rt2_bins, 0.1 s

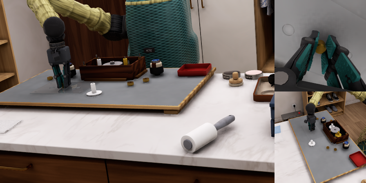R 857 -207 57, 1 0 -100, 0 -100 0, 17. Camera 2530 616 540, -91 -28 -29, -25 96 -13

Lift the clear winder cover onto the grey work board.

0 128 128 128 128 128 128 187
